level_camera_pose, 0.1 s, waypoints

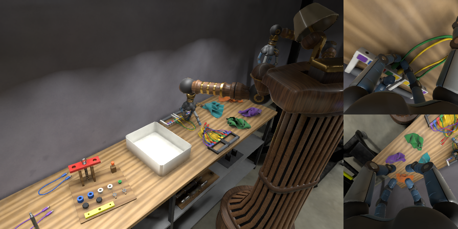R 783 644 1758, 0 100 0, -79 0 62, 44, tips 0 -32 178, 31 0 179, 0 31 178, -32 0 179. L 200 1150 1728, -4 100 -3, 69 1 -72, 163, tips 0 148 155, 12 0 178, 0 -34 132, -12 0 179. Base. Camera 1170, 3 54 84, 100 -5 0
R696661690500600500421500562044t500500500i500500500m500500500r500500500 L550788682496600497569501428163t500500500i500500500m500500500r500500500 B500500500

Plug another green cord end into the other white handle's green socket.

R696661690499600500422499563044 L548788683495600496570500428163i489500495m500501500r507500497
